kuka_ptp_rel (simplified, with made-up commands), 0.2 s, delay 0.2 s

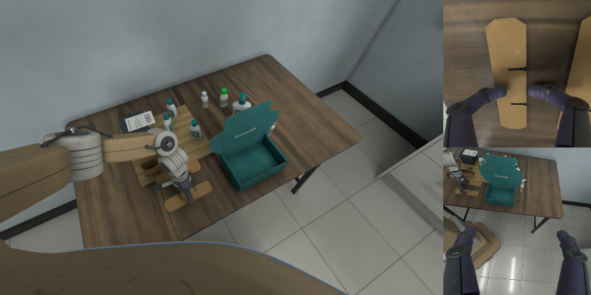R joints 41 131 -60 140 -16 21 168, 271 -391 443, 52 44 -73, 69 -72 6, 126, tips 0 -74 146, 0 74 147. L joints 44 17 -84 54 -56 -24 -24, 325 196 3, -7 -6 -100, 77 63 -9, 30, tips 0 24 130, 0 -23 130. Torso joints 665. Base. Head 12 57. Camera 82 12 761, 53 11 -84, 20 -98 0

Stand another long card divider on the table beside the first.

L: PTP_REL {A1 -0.30, A2 0.05, A3 -0.35, A4 0.92, A5 0.61, A6 -1.47, A7 0.60}
L: GRIP(30.1)
